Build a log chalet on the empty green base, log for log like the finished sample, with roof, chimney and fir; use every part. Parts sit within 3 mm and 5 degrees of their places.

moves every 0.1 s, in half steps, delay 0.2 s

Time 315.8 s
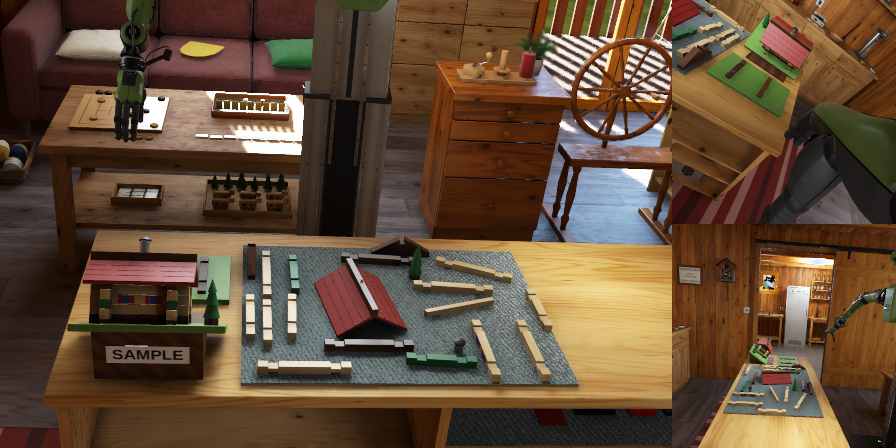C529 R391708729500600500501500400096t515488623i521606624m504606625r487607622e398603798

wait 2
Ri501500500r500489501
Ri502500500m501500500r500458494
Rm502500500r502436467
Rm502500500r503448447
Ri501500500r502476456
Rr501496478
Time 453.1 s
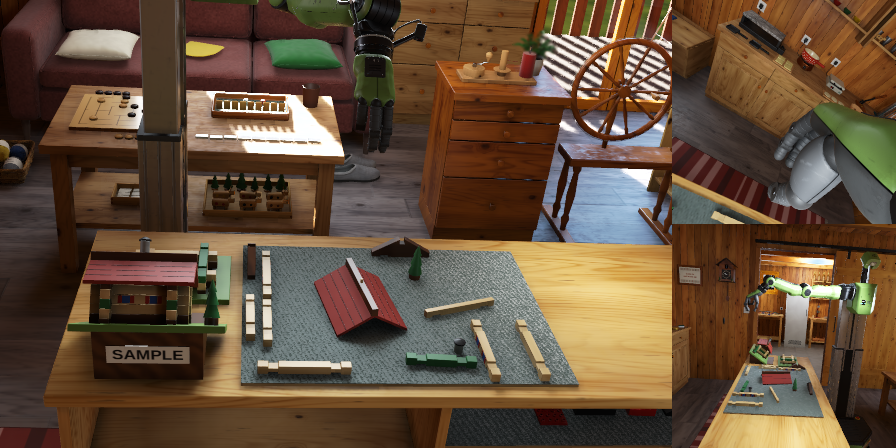C529 R528637573501600499502499400027t515526624i524568625m506568625r490540566e491599661

B558500499
B551500499
B542500499
B531500499
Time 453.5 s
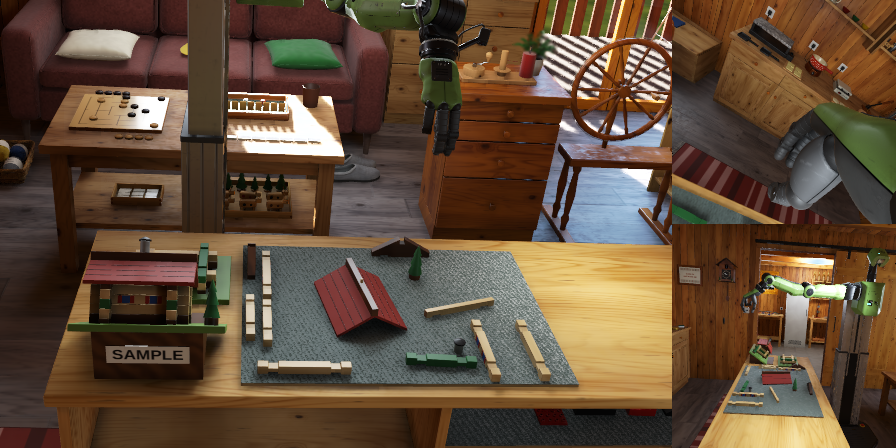C529 R559637576501600499501499400027t515526624i524568625m506568625r490540566e518599663

B519500500
hold
hold
hold
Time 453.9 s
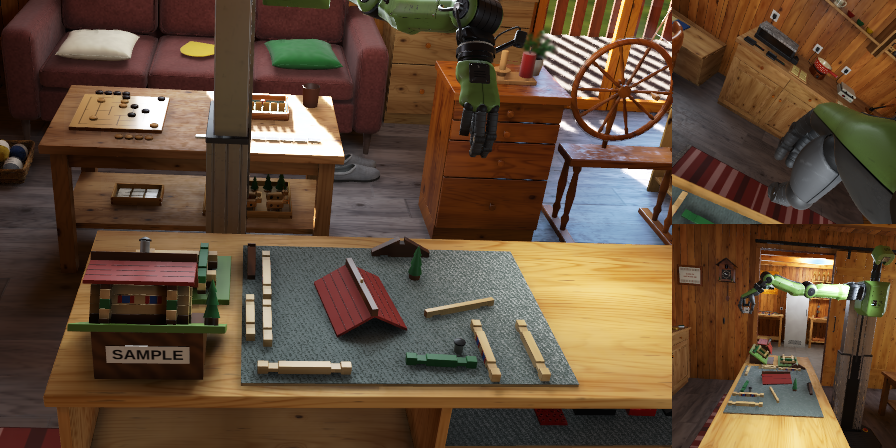C529 R572637577501600499501499400027t515526624i524568625m506568625r490540566e531599664

hold
hold
R506500500
R504490502
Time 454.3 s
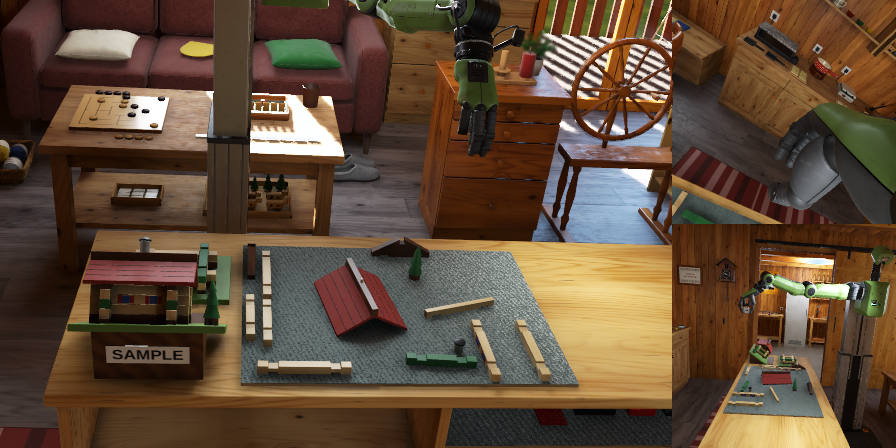C529 R571637576501600499501499400027t515526624i524568625m506568625r490540566e531599664

R500478503499500499500
R501476504
R504480504
hold
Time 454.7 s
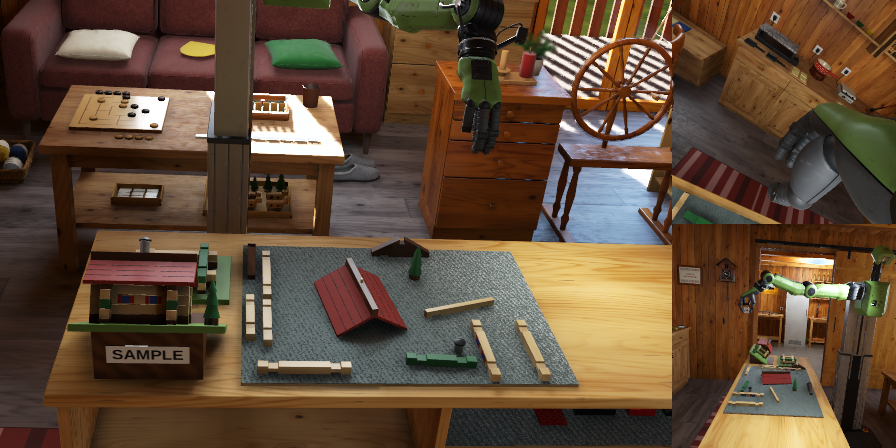C529 R572636577501600499501499400027t515526624i524568625m506568625r490540566e531599664

hold
R500500500
hold
hold
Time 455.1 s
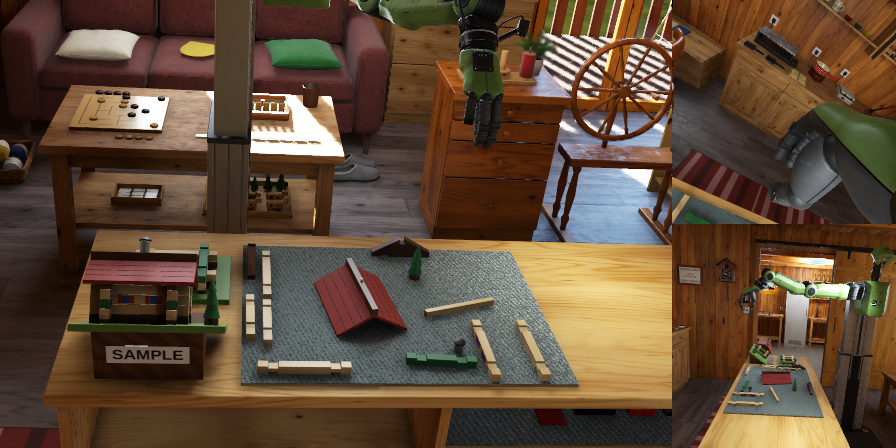C529 R573632577502600498501498400027t515526624i524568625m506568625r490540566e531599664

hold
hold
R500498500
hold
hold
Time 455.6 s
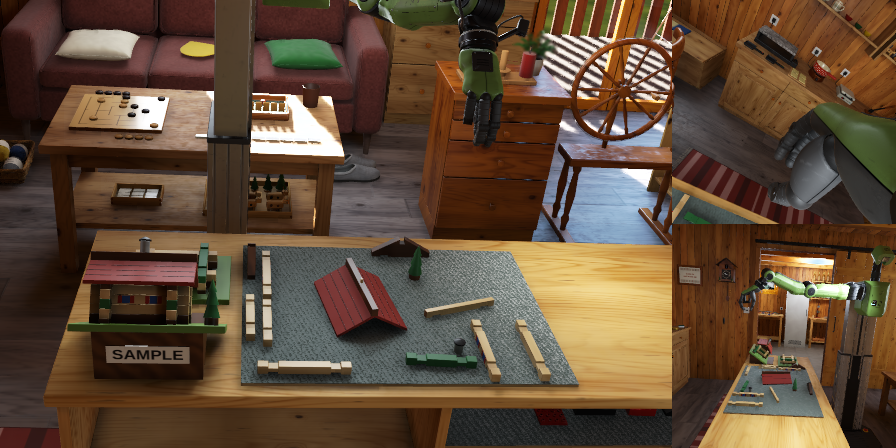C529 R573632577502600498501498400027t515526624i524568625m506568625r490540566e531599664

hold
R500502500
R500510500e500508500
R500520500e500520500
R501530501e500532500
R501540501e500538500
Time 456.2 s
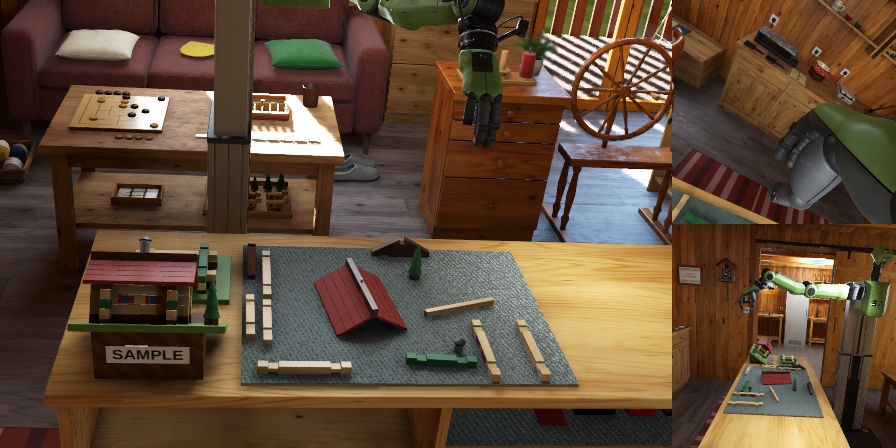C529 R572633577502600498501498400027t515526624i524568625m506568625r490540566e531599664

R500548500e501540501
R500548500e500540500
R500544500e500540500
R500540503e500538500
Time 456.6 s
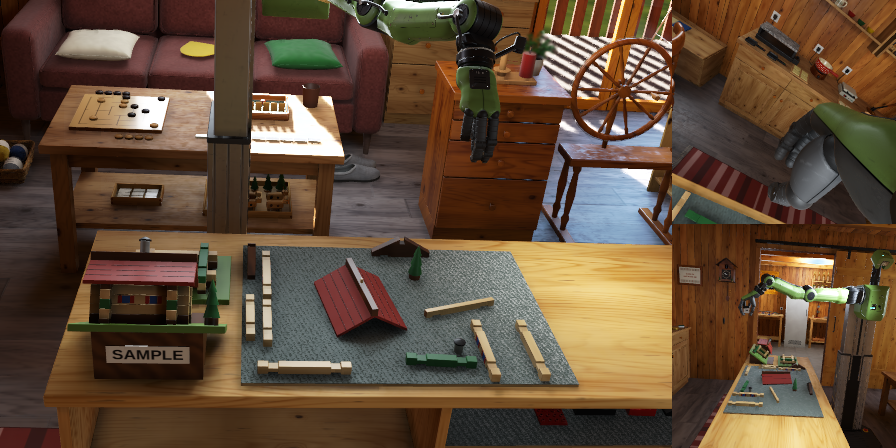C529 R573640577502600499501498400027t515526624i524568625m506568625r490540566e531606664

R499536501e500538500
R499538501e500538500
R499538501e500538500
R501540501e500540500
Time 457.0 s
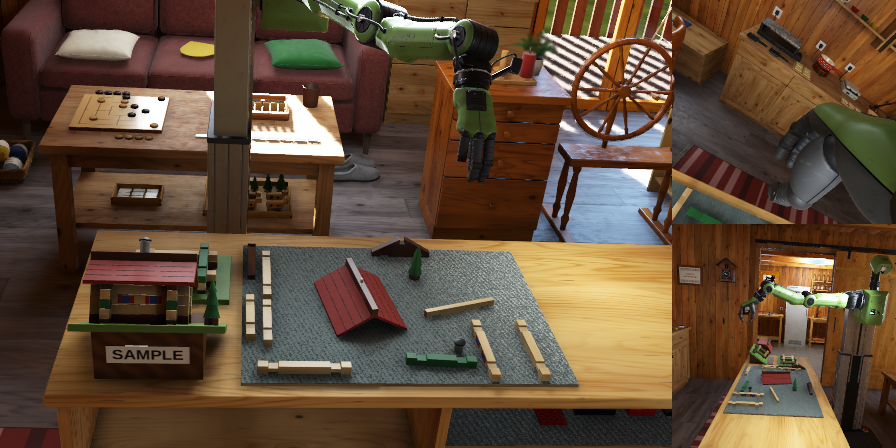C529 R573650577502600499501499400027t515526624i524568625m506568625r490540566e531615664

R501538501e500538500
R499538501e500538500
R499540501e500540500
R499540501e500540500
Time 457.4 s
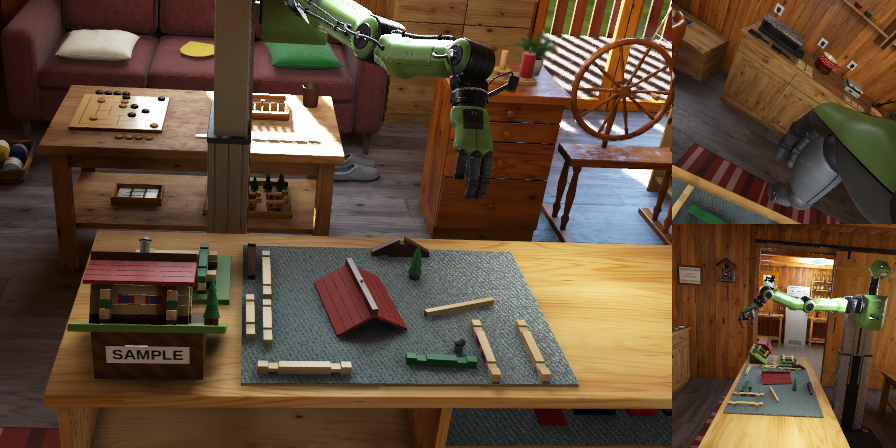C529 R573659577502600499501499400027t515526624i524568625m506568625r490540566e531623664

R500540500e500540500
R500538500e500538500
R499540501e500538500
R500540503e500540500
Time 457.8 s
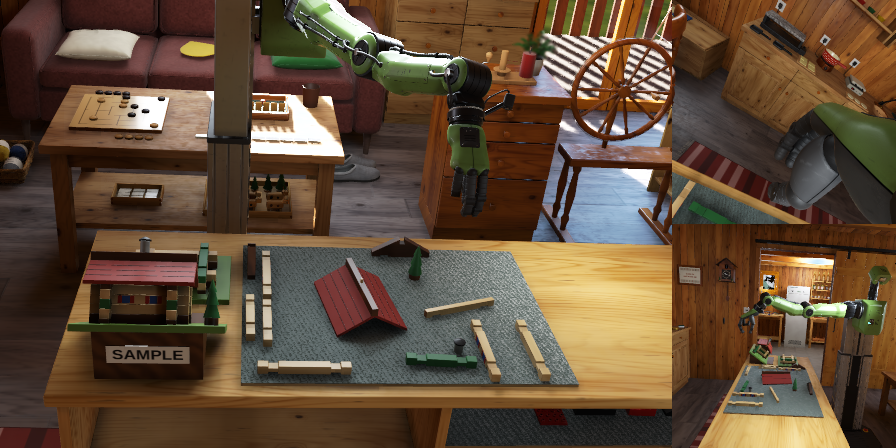C529 R573667577502600499501499400027t515526624i524568625m506568625r490540566e531632664

R500542503e500542500
R500540500e500540500
R500538500e500538500
R499538501e500538500
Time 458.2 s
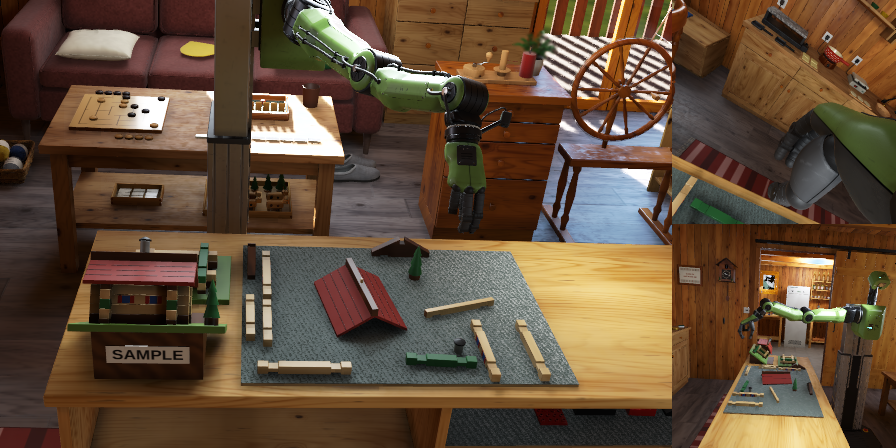C529 R573676577502600499501499400027t515526624i524568625m506568625r490540566e531641664

R499538501e500540500
R500532500e499538499
R500520500e499530499
R500510500e499518499
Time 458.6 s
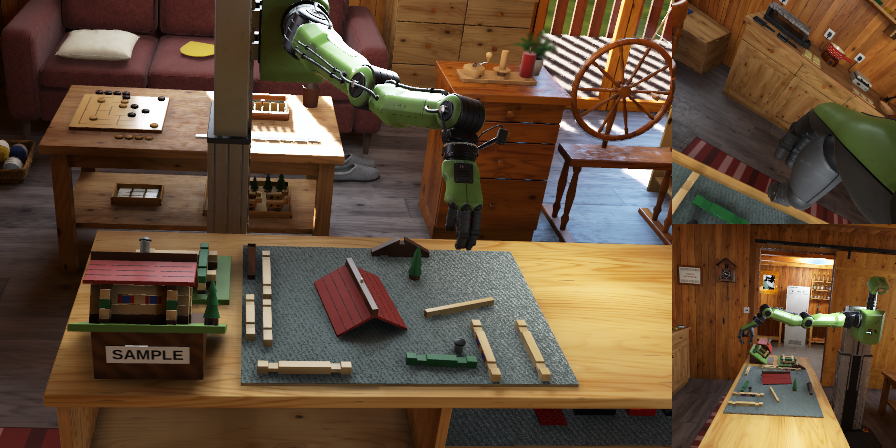C529 R572684577502600499501499400027t515526624i524568625m506568625r490540566e531649664

Re500506500
hold
hold
hold
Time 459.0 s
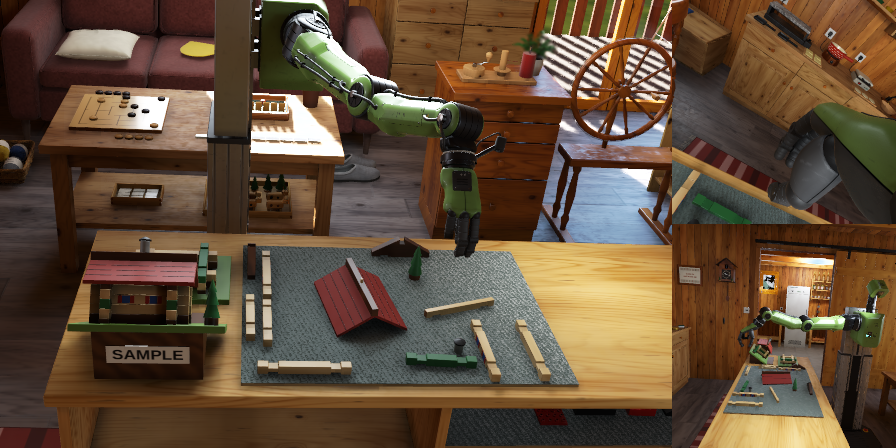C529 R572687577502600498501498400027t515526624i524568625m506568625r490540566e531653664

R501502501
R501506501e500508500
R500516500e500518500
R500528500e500530500
R500538500e500536500
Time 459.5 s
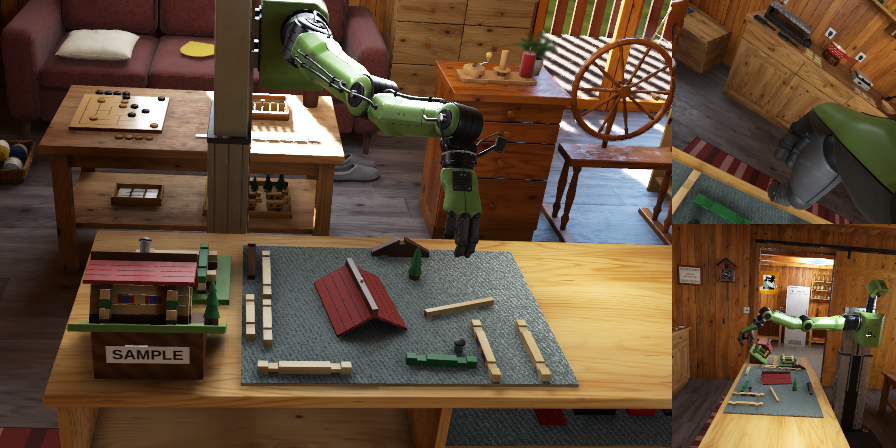C529 R573687577502600498501498400027t515526624i524568625m506568625r490540566e531653664

R500546500e500538500
R500546500e500538500
R499542501e500538500
R499540501e500540500
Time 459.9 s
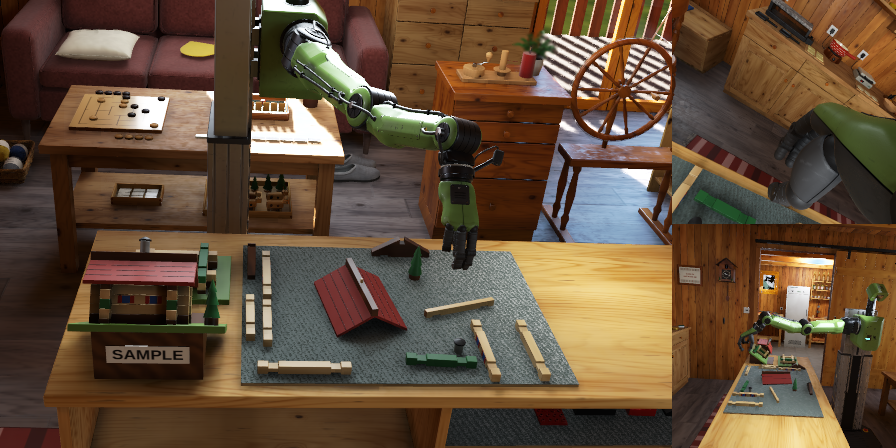C529 R573695577502600498501498400027t515526624i524568625m506568625r490540566e531660664

R499540501e500540500
R500542500e500540500
R501540501e500538500
R500538503e500538500
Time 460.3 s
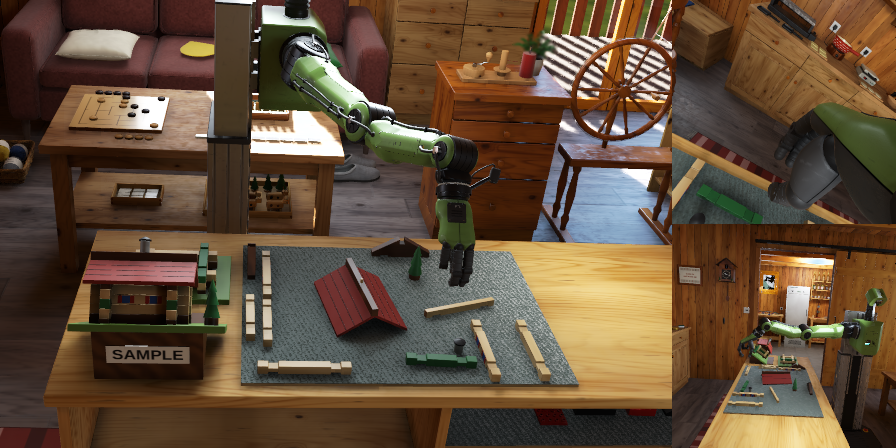C529 R572703577502600499501499400027t515526624i524568625m506568625r490540566e531669664

R500540503e500540500
R500540500e500540500
R500540500e500538500
R499538501e500538500
